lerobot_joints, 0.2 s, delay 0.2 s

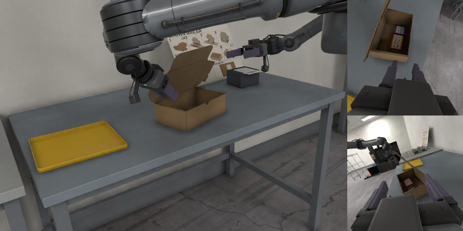R joints 59 67 -96 79 23 62 85, 538 -310 988, 29 96 -3, 95 -29 -14, 94. L joints 77 42 -90 83 -52 27 42, 547 111 936, -4 -71 -71, -100 5 1, 40. Torso joints 421. Base. Camera -137 846 1264, 62 -69 -37, -76 -65 -6
{"right_j1.pos": 59.4, "right_j2.pos": 67.4, "right_j3.pos": -96.0, "right_j4.pos": 78.5, "right_j5.pos": 23.2, "right_j6.pos": 62.2, "right_j7.pos": 84.5, "right_grip.pos": 100, "left_j1.pos": 77.1, "left_j2.pos": 42.2, "left_j3.pos": -89.9, "left_j4.pos": 83.0, "left_j5.pos": -51.8, "left_j6.pos": 27.3, "left_j7.pos": 42.4, "left_grip.pos": 42, "t1.pos": 421.4, "forward.pos": 0.0, "left.pos": 0.0, "turn_left.pos": 0.0}

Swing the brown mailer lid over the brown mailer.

{"right_j1.pos": 59.4, "right_j2.pos": 67.5, "right_j3.pos": -96.0, "right_j4.pos": 78.7, "right_j5.pos": 23.2, "right_j6.pos": 62.1, "right_j7.pos": 84.5, "right_grip.pos": 100, "left_j1.pos": 74.2, "left_j2.pos": 34.5, "left_j3.pos": -91.6, "left_j4.pos": 82.8, "left_j5.pos": -48.2, "left_j6.pos": 18.8, "left_j7.pos": 46.4, "left_grip.pos": 42, "t1.pos": 421.1, "forward.pos": 0.1, "left.pos": 0.2, "turn_left.pos": 0.0}
